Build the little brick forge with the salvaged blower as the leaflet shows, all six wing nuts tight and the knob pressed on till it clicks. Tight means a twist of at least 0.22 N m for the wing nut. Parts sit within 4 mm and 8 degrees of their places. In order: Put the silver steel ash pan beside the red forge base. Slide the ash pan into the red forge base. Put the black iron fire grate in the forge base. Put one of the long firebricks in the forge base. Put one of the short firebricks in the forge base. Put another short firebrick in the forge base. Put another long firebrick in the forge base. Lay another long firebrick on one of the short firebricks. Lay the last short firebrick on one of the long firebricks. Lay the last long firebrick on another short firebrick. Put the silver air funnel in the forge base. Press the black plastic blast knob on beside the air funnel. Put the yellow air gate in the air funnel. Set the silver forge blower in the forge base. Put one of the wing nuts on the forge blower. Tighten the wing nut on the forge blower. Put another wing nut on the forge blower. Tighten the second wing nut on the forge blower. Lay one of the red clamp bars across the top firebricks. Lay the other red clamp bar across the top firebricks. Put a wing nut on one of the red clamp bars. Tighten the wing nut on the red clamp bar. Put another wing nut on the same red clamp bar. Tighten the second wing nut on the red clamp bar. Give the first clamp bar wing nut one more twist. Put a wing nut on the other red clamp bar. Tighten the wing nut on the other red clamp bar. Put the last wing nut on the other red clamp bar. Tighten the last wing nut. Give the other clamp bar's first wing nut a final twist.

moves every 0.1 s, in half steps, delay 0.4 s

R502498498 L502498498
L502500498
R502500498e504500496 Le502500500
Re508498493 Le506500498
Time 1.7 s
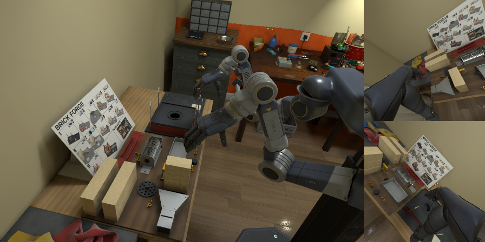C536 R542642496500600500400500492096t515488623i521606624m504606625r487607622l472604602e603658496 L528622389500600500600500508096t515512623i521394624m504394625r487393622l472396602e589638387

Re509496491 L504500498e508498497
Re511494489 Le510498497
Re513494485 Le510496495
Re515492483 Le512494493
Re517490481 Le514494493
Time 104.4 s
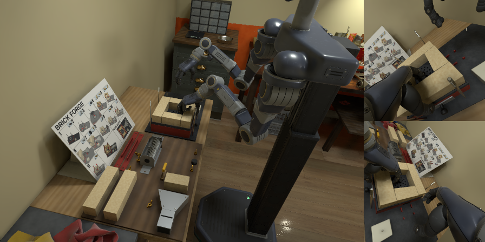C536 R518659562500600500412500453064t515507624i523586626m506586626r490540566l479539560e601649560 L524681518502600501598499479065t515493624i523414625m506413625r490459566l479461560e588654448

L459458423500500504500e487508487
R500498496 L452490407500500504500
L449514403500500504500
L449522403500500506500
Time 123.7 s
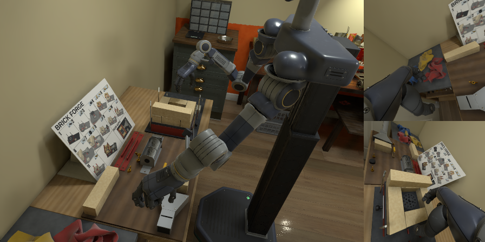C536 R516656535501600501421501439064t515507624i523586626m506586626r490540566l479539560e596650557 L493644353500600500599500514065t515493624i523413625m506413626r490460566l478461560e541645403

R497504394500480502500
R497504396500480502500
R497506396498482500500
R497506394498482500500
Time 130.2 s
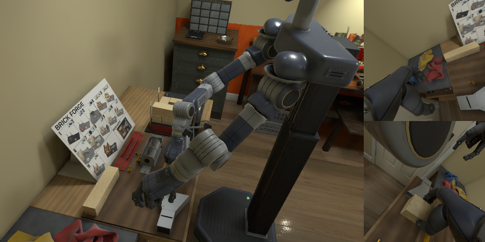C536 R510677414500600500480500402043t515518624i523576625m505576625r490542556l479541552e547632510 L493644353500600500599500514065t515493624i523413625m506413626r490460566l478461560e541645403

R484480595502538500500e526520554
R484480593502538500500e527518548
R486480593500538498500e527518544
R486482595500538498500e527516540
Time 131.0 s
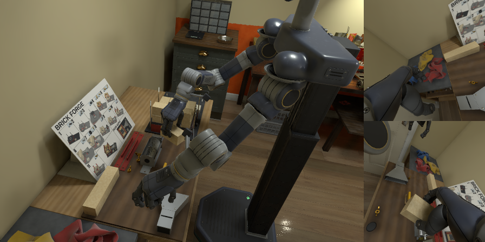C536 R502659452500600499434499425043t515518624i523576625m505576625r490543556l478541551e555639535 L493644353500600500599500514065t515493624i523413625m506413626r490460566l478461560e541645403

R484480593502538500500
R484480595502538498500
R484480595500538498500e512496525
R484478593500536500500e510494527
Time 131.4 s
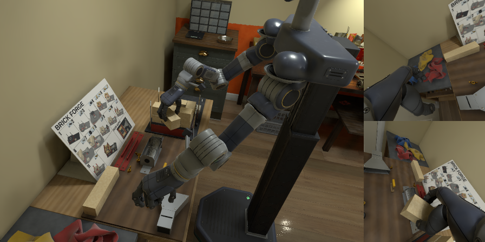C536 R498655472499600499415499447043t514518624i523576625m505576625r490543556l478541551e561642542 L493644353500600500599500514065t515493624i523413625m506413626r490460566l478461560e540645403

R484478593502536500500e507494522
R486478593502538500500e505492520
R484480593500538500500e505492520
R484484593500536500500e503492520
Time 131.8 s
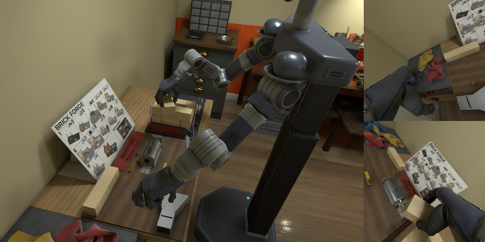C536 R494651493500600499404500474043t513518624i523576625m505576625r490543556l478541551e566643548 L493644353500600500599500514065t515493624i523413625m506413626r490460566l478461560e540645403

R486492589502536500500e505494516
R492520561502524500500e516508505
R498544528500512500500e526520496
R501534508
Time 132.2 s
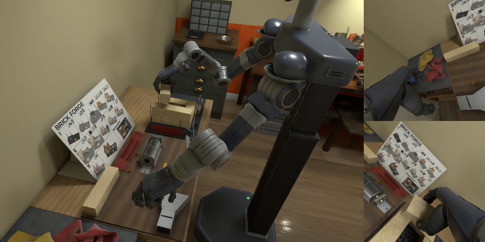C536 R490647514500600499400500502043t513518624i523576625m505576625r490543556l478541551e567641552 L493644353500600500599500514065t515493624i523413625m506413626r490460566l478461560e541645403

R502510500
hold
hold
hold
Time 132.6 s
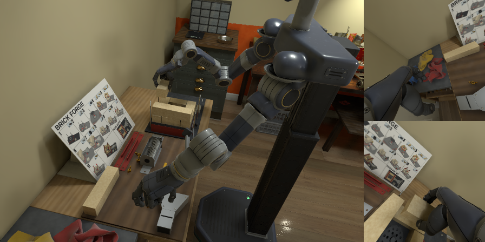C536 R488651527500600499402500521043t513518624i523576625m505576625r490543556l478541551e571643554 L493644353500600500599500514065t515493624i523413625m506413626r490460566l478461560e541646403

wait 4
R500498500
R498502500498500500500
R500524502t506546481i499475493
R502548502498500500500
R504558502
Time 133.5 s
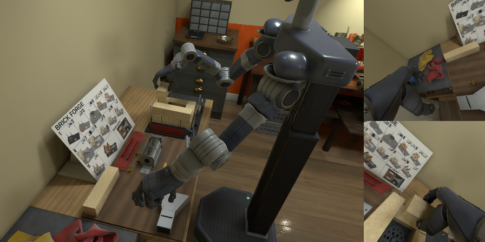C536 R488653527500600500402500521043t513518624i523576625m505576625r490543556l478541551e572644553 L493644353500600500599500514065t515493624i523413625m506413626r490460566l478461560e540645403

R504554502
R502538500
R502520498
R502508494
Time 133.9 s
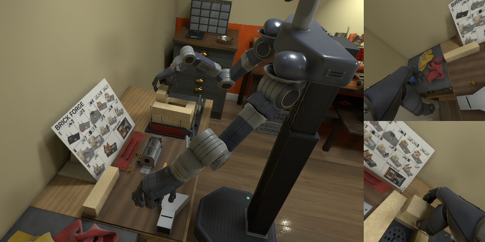C536 R487658527500600498402501521043t513518624i524576625m505576625r490543556l478541551e575646552 L493644353500600500599500514065t515493624i523413625m506413626r490460566l478461560e540646403

R499504490
R499502492
R502502498
hold
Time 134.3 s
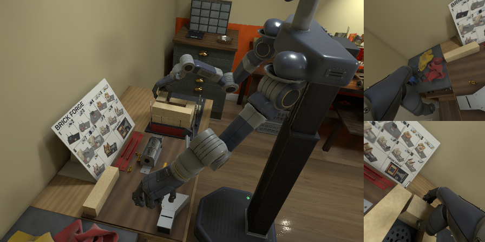C536 R487667527500600498402501521043t514518624i524576625m506576625r490543556l478541551e579650549 L493644353500600500599500514065t515493624i523413625m506413626r490460566l478461560e540645403

hold
hold
R502500500t503525494i499487498m500487497
Rt499500500i500499500m500499500
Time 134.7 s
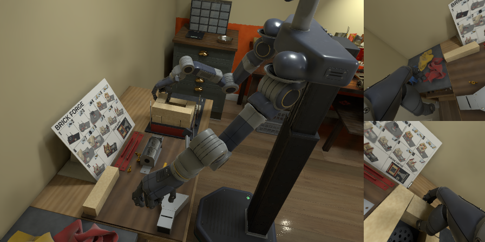C536 R487669526500600498402501521043t514518624i524576625m506576625r490543556l478541551e579650548 L493644353500600500599500514065t515493624i523413625m506413626r490460566l478461560e540645403

Rt500499500i500502500m500501500
Rt500498500i500503500m500503500
Rt500498500i500504500m500504500
Rt501492499i500507500m500508500r500499502l500499501
Rt501489499i500509500m500510500r500496503l501497503
Rt501493500i500505500m500505500r500499505l500498505
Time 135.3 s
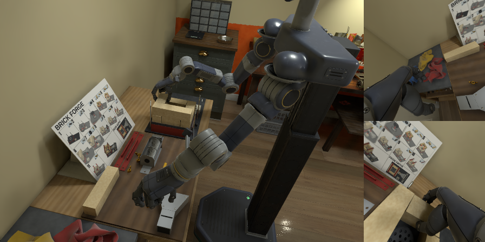C536 R487669525500600498402500521047t513515624i524577625m506577625r490543556l478541551e579650548 L493644353500600500599500514065t515493624i523413625m506413626r490460566l478461560e540645403

Rt501498501r500499504
Rr500501505l500500502
Rt501502500r500499505l501500502
hold
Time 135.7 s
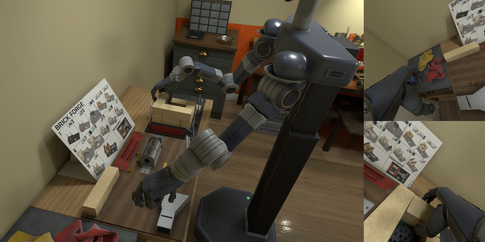C536 R487669525500600498402501521065t514506624i524586625m506586625r490541558l479539553e579650548 L493644353500600500599500514065t515493624i523413625m506413626r490460566l478461560e540646403

Rt500501500r500500502
Rr500500501l500500502
hold
R504480502l500500502 L491508513500502500500t500503500i501497500m500497500
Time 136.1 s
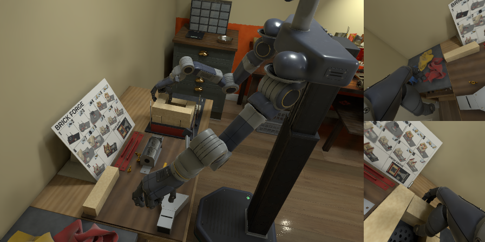C536 R487669525500600498402501521064t515507624i524586625m506586625r490540564l479539557e579650548 L493644353500600500599500514065t515493624i523413625m506413626r490460566l478461560e540645403

R504446504e475478520 L468524532500506500500
R516434523 L447538548500510500500
R534448554 L438544556500512500500
R549470577 L434546561500512502500
R558490588 L434548563500512502500
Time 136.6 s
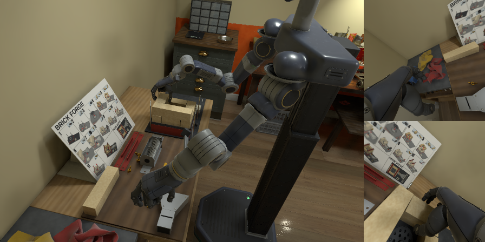C536 R487666525500600498402501521064t515507625i524586625m506586625r490540566l479539559e579650549 L491646354500600500599500512067t515494624i524412626m507412626r490460566l478461560e541646404

R562502592502500500500 L434548563498512502500
R560506592e560516502 L434548561498512502500
R558506594 L434548561500512500500
R558506594 L432548561500512500500e487492521
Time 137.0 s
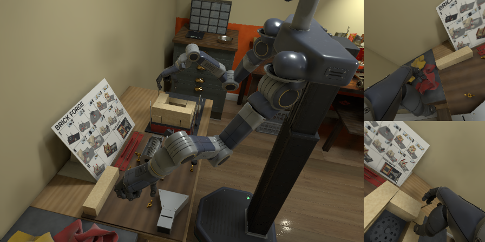C536 R495656538500600498402500521064t515507625i524586625m506586625r490540566l479539559e581648553 L476656367500600500600500503070t515496624i524410625m507411625r490460566l478461560e543648410

R560506592502500500500 L432548559500512502500
R560506590 L432548559500512502500
R553506581 L434548559500512502500
R545504567 L434548559500512502500
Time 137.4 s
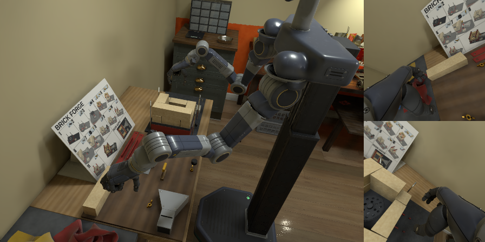C536 R508658559500600499402500521064t515507625i524586625m506586625r490540566l479539559e595652553 L461667380501600500600499494070t515496624i524410625m507410625r490460566l478461560e544649415

R529502544 L439542552500512502500
R513500519 L453532541498510502500
L470520526
hold
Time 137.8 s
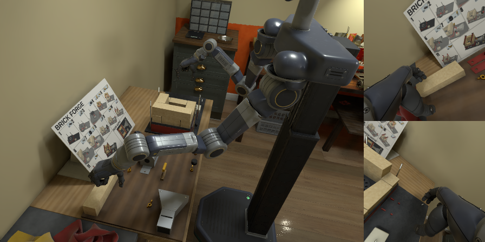C536 R520659578499600500402499521064t515507625i524586625m506586625r490540566l479539559e603654551 L446678394501600500599499485070t515496624i524410625m507410625r490460566l478461560e539646417

L500498500
L502498498
hold
hold
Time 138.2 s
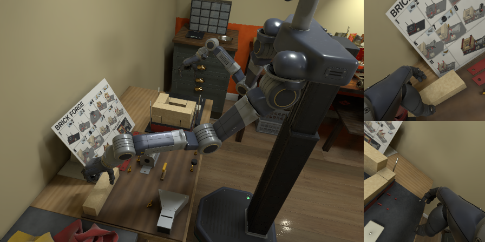C536 R522659582500600500402500521064t515507625i524586625m506586625r490540566l479539559e604653552 L436685402501600499598499479070t515496624i524410625m507410625r490460566l478461560e534642418

hold
hold
R502500498 L502498498
L502500496
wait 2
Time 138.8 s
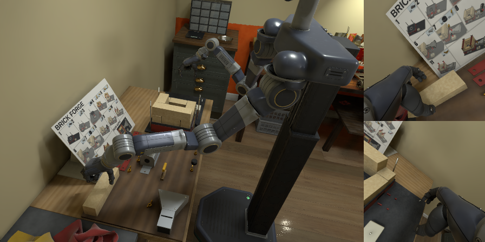C536 R522659582500600500402500521064t515507625i524586625m506586625r490540566l479539559e604653552 L436685401500600500598500479070t515496624i524410625m507410625r490460566l478461560e534642418

L502498500
R502498500 L502502500
L506520500
L508540497502500500500
L506544498
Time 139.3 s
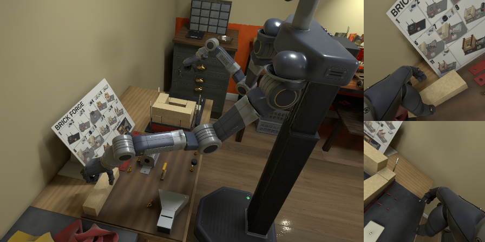C536 R522659582500600500402500521064t515507625i524586625m506586625r490540566l479539559e604653552 L436685401500600500598500479070t515496624i524410625m507410625r490460566l478461560e534642418

L504538498
L502522498
hold
hold
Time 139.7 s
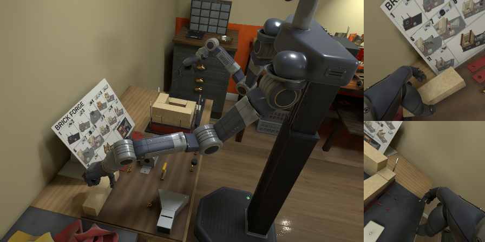C536 R522659582500600500402500521064t515507625i524586625m506586625r490540566l479539559e604653552 L437691401500600500598500479070t515496624i524410625m507410625r490460566l478461560e535642418

hold
hold
Lt500496500i500504500m500504500
Lt500495500i500505500m500505500
Lm500505500
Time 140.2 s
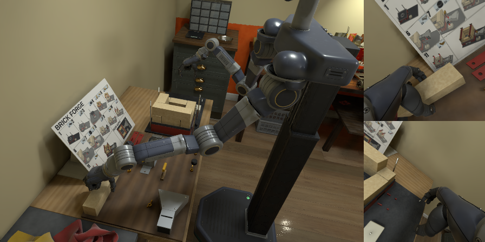C536 R522659582500600500402500521064t515507625i524586625m506586625r490540566l479539559e604653552 L437695401500600500598500479070t515496624i524410625m507410625r490460566l478461560e535643417

Lt500496500i500505500m500505500
Lt500496500i500505500m500505500
Lt500496500i500505500m500505500
Lt500496500i500505500m500505500
Lt500496500i500505500m500505500
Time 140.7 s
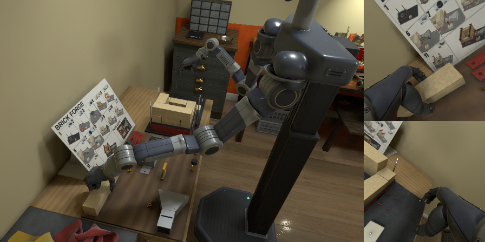C536 R522659582500600500402500521064t515507625i524586625m506586625r490540566l479539559e604653552 L437695401500600500598500479061t515491624i524415625m506415626r490460566l478461560e535643417

Lt500496500i500505500m500505500
Lt500496500i499500500m500500499
Lt500499500i500501500m500501500
Lt501482497i499509498m500509497r500500499l501500499
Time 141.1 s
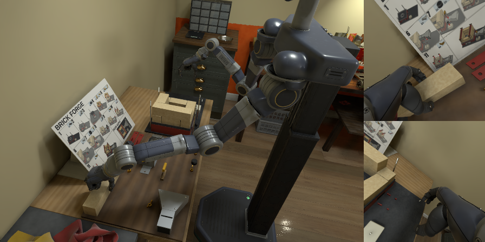C536 R522659582500600500402500521064t515507625i524586625m506586625r490540566l479539559e604653552 L437695401500600500598500479050t515487624i524421625m506421626r490460566l478461560e535643417

Lt503465490i498519496m499519494r500500497l501500497
Lt505454483i497525494m499525491
Li498524494r500500497
Lt505454482i498526493m499525491r500500497l501499497
hold
Lr500500497
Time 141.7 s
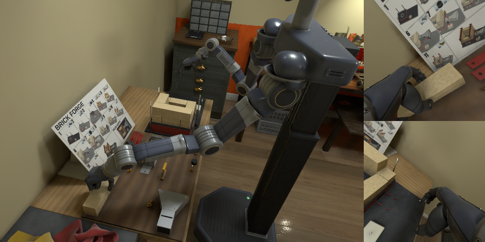C536 R522659582500600500402500521064t515507625i524586625m506586625r490540566l479539559e604653552 L437695401500600500598500479044t515483624i524424625m507423625r490460565l479461559e535643417

Lr500499497l500500498
L502492500
L502464500r500499497l500500498
L502430500
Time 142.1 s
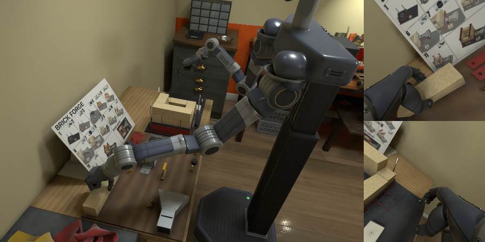C536 R522659582500600500402500521064t515507625i524586625m506586625r490540566l479539559e604653552 L437695401500600500598500479043t515482624i524424625m506424625r490460561l479460555e535643417

L502402500
L506390506500502500500t505454481r499499499l500499499
L511388519500508500500
L520398535500512500500e485486519
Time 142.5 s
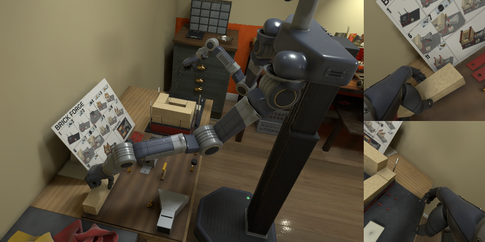C536 R522659582500600500402500521064t515507625i524586625m506586625r490540566l479539559e604653552 L437691401500600500598500479043t515482625i524425625m506424625r490459557l479460553e535643417

L532416556500518500500
L541438575500524500500
L548460589500528500500
L550474593500530500500
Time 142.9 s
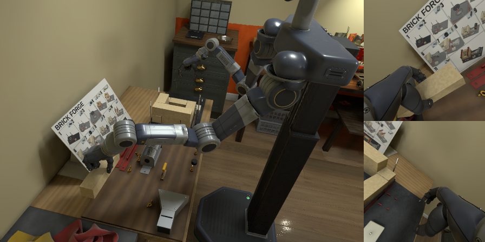C536 R522659582500600500402500521064t515507625i524586625m506586625r490540566l479539559e604653552 L439668404500600500597500475043t515482624i524425625m506424625r490458556l478459551e533641418

L550482595502532498500
L550484595502532498500
L552486595500530500500
L552486595500530500500
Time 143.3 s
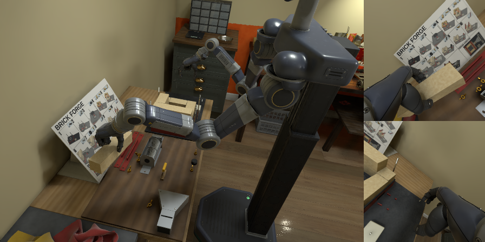C536 R522659582500600500402500521064t515507625i524586625m506586625r490540566l479539559e604654552 L447657420499600500591501458043t515482624i524425625m506424625r490458556l478459551e534642424

L552486595500532500500
L552486595500532500500
L552486593502530498500
L550486593502530498500
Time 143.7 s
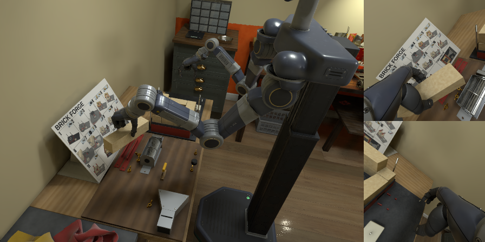C536 R522659582500600500402500521064t515507625i524586625m506586625r490540566l479539559e604654552 L458654442499600500579501438043t515482624i524425625m506424625r490458556l478459551e540645429

L550486593500530500500
L552486593500530500500e508494532
L552484593502530500500e506492534
L552484593502530500500e504490532
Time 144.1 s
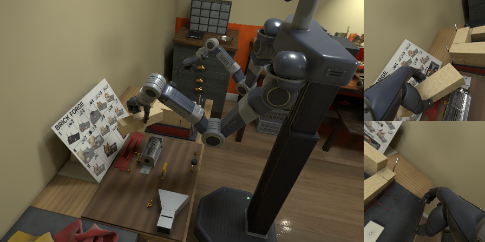C536 R522659582500600500402500521064t515507625i524586625m506586625r490540566l479539559e604654552 L469652463500600500562500422043t515482624i524425625m506425625r490458556l478459551e543647434

L550486591500530500500
L550486591500530500500
L550486591502530500500
L552484593502530500500
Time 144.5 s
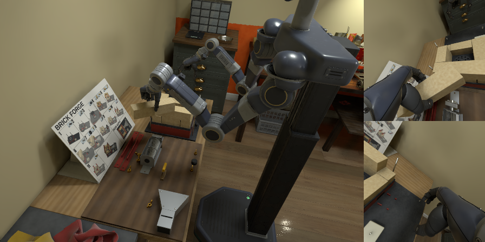C536 R522659582500600500402500521064t515507625i524586625m506586625r490540566l479539559e604653552 L480649484500600500542500409043t515482624i524425625m506424625r490458556l478459551e545646440

L552484591500530500500
L552484591500530502500
L550484591502530502500
L550486591502530500500
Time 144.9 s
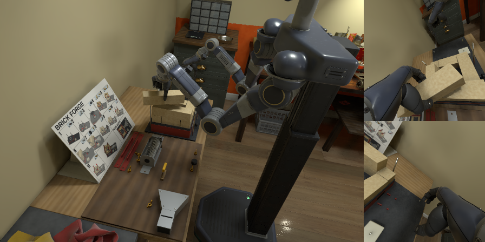C536 R522659582500600500402500521064t515507625i524586625m506586625r490540566l479539559e604653552 L491647505500600500520500402043t515482624i524425625m506425625r490458556l478459551e545643447

L550490591502530500500
L548500583502528500500
L532524554502518500500
L516544523502508500500
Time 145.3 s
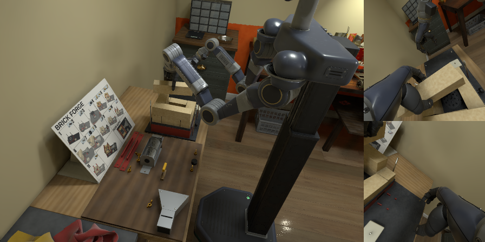C536 R522659582500600500402500521064t515507625i524586625m506586625r490540566l479539559e604653552 L502644526500600500497500400043t515482624i524425625m506424625r490458556l478459551e545637456

R502498496502500500500 L506534504
hold
hold
R502498498
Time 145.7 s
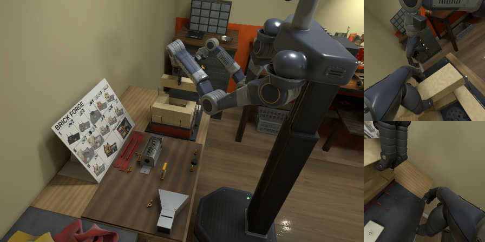C536 R522660582500600500402500521064t515507625i524586625m506586625r490540566l479539559e604653552 L510648542500600500479500402043t515482624i524425625m506424625r490458556l478459551e545630463

hold
L498500498498500500500m499524492r500499499l500499499
L496506498496500500500
L498526496496500500500
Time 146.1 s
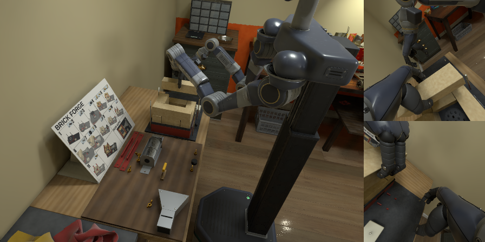C536 R522660582500600501402500521064t515507625i524586625m506586625r490540566l479539559e604654552 L511651542500600501479501402043t515482624i524425625m506424625r490458556l478459551e546632463

L500546496
L502558496
L502556498
L502538498
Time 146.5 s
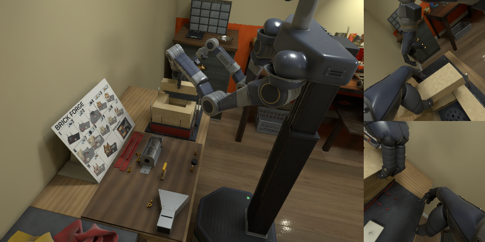C536 R522660582500600500402500521064t515507625i524586625m506586625r490540566l479539559e604654552 L510653542500600499479499402043t515482624i524425625m506424625r490457556l478458551e545631463

L502518496
L501504492
L499500486
L499500488
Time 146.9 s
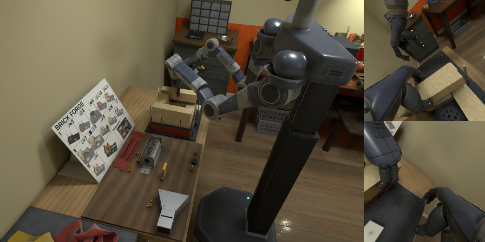C536 R522660582500600500402500521064t515507625i524586625m506586625r490540566l479539559e604654552 L510666542500600498479498402043t515482624i524425625m506424625r490457555l478458551e547634461

L502502494
hold
hold
L504500498t502475494i499513498m500512497
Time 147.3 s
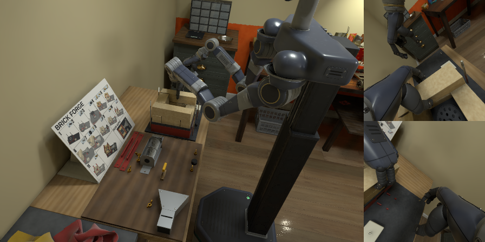C536 R522660582500600500402500521064t515507625i524586625m506586625r490540566l479539559e604654552 L509668541500600498479498402043t515482624i524425625m506424625r490457555l478458551e548636460

Lt500499500i500500501m500501500
Lt500501500i500498500m500499500
Lt500502500i500497500m500497500
Lt500502500i500496500m500496500
Lt501508499i500493500m500492500r500501502l500501501
